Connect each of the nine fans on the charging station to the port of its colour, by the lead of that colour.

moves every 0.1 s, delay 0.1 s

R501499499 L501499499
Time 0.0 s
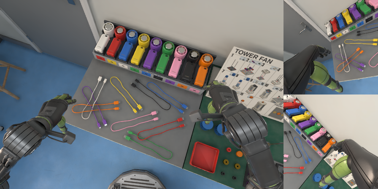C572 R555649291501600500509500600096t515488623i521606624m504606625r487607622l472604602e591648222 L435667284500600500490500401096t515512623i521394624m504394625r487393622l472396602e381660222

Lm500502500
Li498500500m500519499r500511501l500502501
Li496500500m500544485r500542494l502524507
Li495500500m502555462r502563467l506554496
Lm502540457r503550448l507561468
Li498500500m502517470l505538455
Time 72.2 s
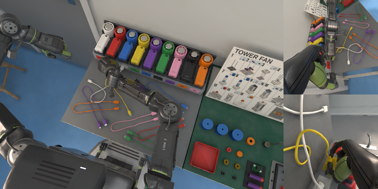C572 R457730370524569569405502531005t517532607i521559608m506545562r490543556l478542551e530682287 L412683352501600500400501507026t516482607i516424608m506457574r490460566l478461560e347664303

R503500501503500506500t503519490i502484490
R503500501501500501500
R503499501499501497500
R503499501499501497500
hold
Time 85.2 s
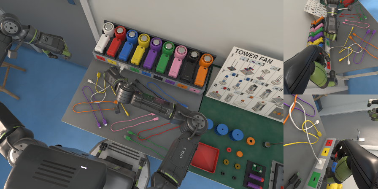C572 R474708343525576560408499539026t516519606i516575608m506544574r490540566l479539560e554679277 L412683352501600500400501507016t517476607i517432608m506457574r490460566l478461560e347664303

R555471473489504505500e541477464 L514508498513501500500t500498500l501500500
R555473472489504505500 L520516498520502500500t500498500i500502500r500500499
R555474472490504505500 L525524498524503501500i500499501r499500500
R557476471489504505500 L527533499527503500500t501499500
R558479472489503506500 L527539499527503500500
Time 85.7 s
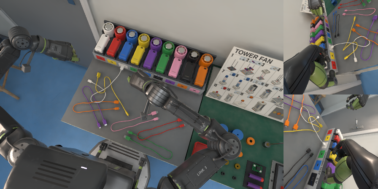C572 R507693326521589541411500547026t516519606i516575608m506544574r490540566l479539560e579667251 L422692353500595533401496511014t517474606i517433608m506457574r490460566l479461559e343666298

R555482473490503506500 L526545498525503500500
R553485474490504505500 L524548499524503499500r501500500
R554487474490504505500 L521548499522502499500
R557489472490504506500 L520546498519502499500
R559492471490504507500e507495462 L517537498513502499500
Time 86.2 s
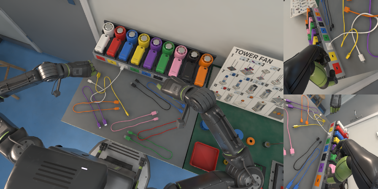C572 R537685311513597522415500552026t516519606i516575608m506544574r490540566l479539560e587665228 L435716355503571570401491513014t517474606i517432608m506457574r490460566l479461560e342674296

R560494471489504507500e506494466 L511526498507501499500
R557495472490504506500 L505515499
R551497474491503505500
R540498479493502504500
R529499485495502503500 L499499500
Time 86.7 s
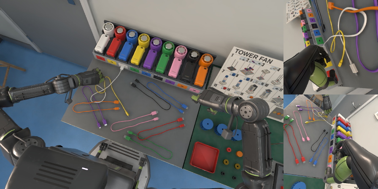C572 R567683296502600504419499558026t516519606i516575608m506544574r490540566l479539560e589664214 L440726354505564576401491513014t518474606i517432608m506457574r490460566l479461560e344679297

R516499492
R505499497498500500500
R500499499499500500500
hold
hold
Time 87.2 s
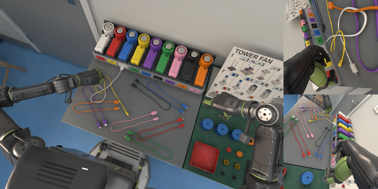C572 R573683293500600500419500559026t516519606i516575608m506544574r490540566l479539560e589664214 L440726354505564576401491513014t518474606i517432608m506457574r490460566l479461560e344679297

hold
hold
L499499500
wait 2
L502502501t500498500i500503500
L505504501501500500500t500492500i501506500
L507504501t500496499i501504498m500500499r500500499l500500499
L507504501501500500500t500498500i500504500m500499500r499500500l499500500
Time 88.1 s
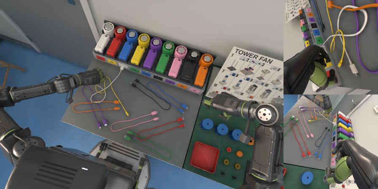C572 R573683293500600500419500559026t516519606i516575608m506544574r490540566l479539560e589664214 L441728355505564577401491513008t517469606i518436608m506457574r491460566l479461560e346681299

L506504501t500499500i500505500
L506504501501500499500i500504501m500500501l500500501
L506505501502500499500t500497500i501504500l501500500
L505506500t500497500i500502500
L503507500t500497500
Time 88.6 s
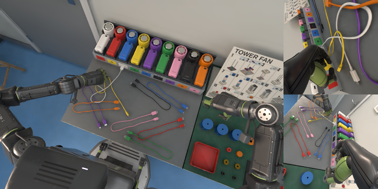C572 R573683293500600500419500559026t516519606i516575608m506544574r490540566l479539560e589664214 L445730356505562578401491513002t517467606i519442608m506457574r490460566l479461560e349685301

L500508500t500499499i500502499
L496506500t500495497i501507497m500500497r500500498l500500498
L493503500t500500499i500502499m499500500r501500500l500501500
L491501500t501495498i501505498m500500498r500500498l500500499
L491501500t500501502i499496502m500500502r500500501l500500501
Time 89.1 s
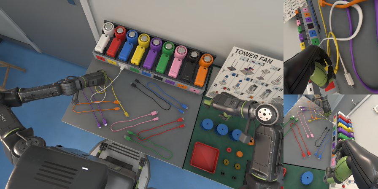C572 R573683293500600500419500559026t516519606i516575608m506544574r490540566l479539560e589664214 L444734356505562578401491513000t518463604i519446606m506457573r490460565l479461559e348685299

L492501500
L493501500
L493502500
L494503500t500503500i500497500
L496503500i500497500
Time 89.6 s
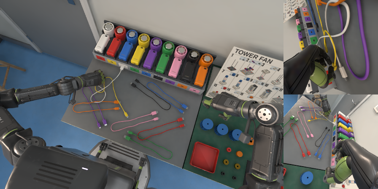C572 R573683293500600500419500559026t516519606i516575608m506544574r490540566l479539560e589664214 L440735357505562578401492513000t517463606i518442608m506457575r490460566l478461560e346684298

L497505500t501506501i500496499
L498506500
L498507500t502507502i499497500
L498509500t503506503
L498510500t504499503i500504500
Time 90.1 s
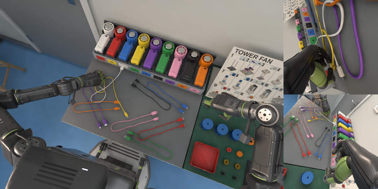C572 R573683293500600500419500559026t516519606i516575608m506544574r490540566l479539560e589664214 L440736357505561579401492513006t514468604i518437608m506457575r490460566l478461560e346684297

L498509501499499501500t504498503
L498509501i501505500
Lt505498503i500501500
hold
hold
Lt506497502i500500499
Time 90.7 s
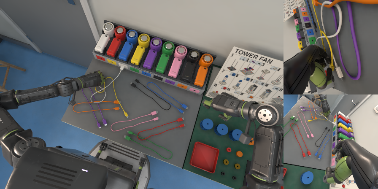C572 R573682292500600500419500559026t516519606i516575608m506544574r490540566l479539560e589664214 L440736356504561579401491513002t512465604i518439608m506457575r490460566l478461560e346684297

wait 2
Lt506500502i501504499m500500499
Lt506495500i501508497m500500497r500500497l501500498
Lt506491497i502512494
L498507501t506490497i502512493m500500497r500500497l501499497
L497499501i502511494m500500497r500500497
L496490500m500500497r500500497l501500498
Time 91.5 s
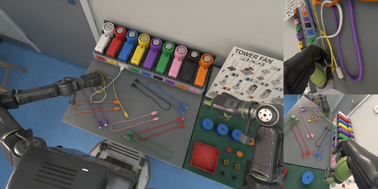C572 R573683293500600500419500559026t516519606i516575608m506544574r490540566l479539560e589664214 L440736357505562578401491513000t513459601i519444606m506457571r490460563l479460557e346684298

L497483500t504496501i501507497m500500497r500500497l500500498
L500481500m500500497r500500497l500500498
L500487499t501501504i499501503m500500506r500500505l500501504
L500495499t501500504i500501503l500501505
Lt501499503
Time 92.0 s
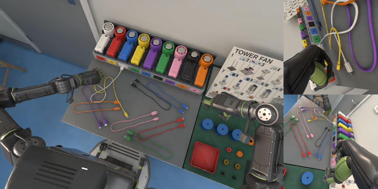C572 R573683293500600500419500559026t516519606i516575608m506544574r490540566l479539560e589664214 L439730357504562578401491512000t516459605i519447608m507457571r490460563l479461557e345681297

Lt502497499i501504498m500499501
Lt502492495i502510494m500500497r500499498l501499498
Lt501495497i501507496m500500498r500500498
L500500500500497499500t501497498i501504497m500501498r500500498
L500502500500493497500t501504499i500496498m500500501r500500501l500500501
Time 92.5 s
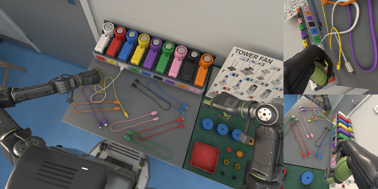C572 R573683293500600500419500559026t516519606i516575608m506544574r490540566l479539560e589664214 L440730357504562578401491512000t517458606i519448608m507457572r490460564l479460557e345682298

L500503500500490497500t501510501i499490500m500500502r500500502
L501503501501490497500t501511502i499489500l500500502
L501502501501493498500t500507501i499492501m499500502
Lr500500501
hold
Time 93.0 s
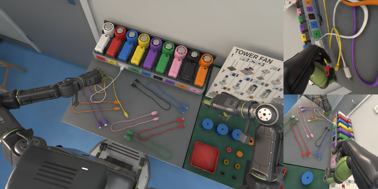C572 R573683293500600500419500559026t516519606i516575608m506544574r490540566l479539560e589664214 L440732357495562578400496497007t518469607i518437608m506457574r490460566l479460559e347687298

L499499499
hold
L499501499
L499504499500501500500
L499505499
L498505499
L498504499
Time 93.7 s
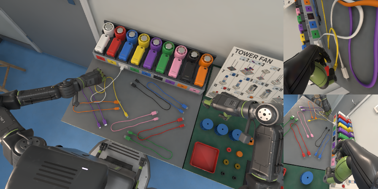C572 R573683293500600500419500559026t516519606i516575608m506544574r490540566l479539560e589664214 L439733357496562579400495498007t517469606i518436608m506457574r490460566l479460559e347687297

L497505499
L496505499t501499500
L496504499
L496503500
L496503500
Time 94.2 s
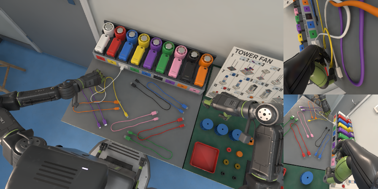C572 R573683293500600500419500559026t516519606i516575608m506544574r490540566l479539560e589664214 L438736357496562578400495498007t518468606i518436608m506457574r490460566l479460559e346687296

L496504500i500501500
L497506499
L497506499499500500500
hold
Li500502500
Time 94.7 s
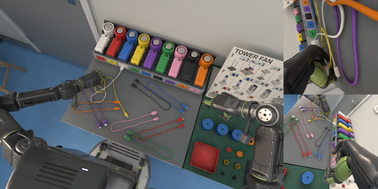C572 R573683293500600500419500559026t516519606i516575608m506544574r490540566l479539560e589664214 L437737357497562579400497499007t518468606i518436608m506457574r490460566l479460559e345687296

Lt500501500
Lt500499500i500503500
Lt500496500i501505500
hold
Lt500501500i500501500
Lt501497498i501505498m500499499r500500499l500500499
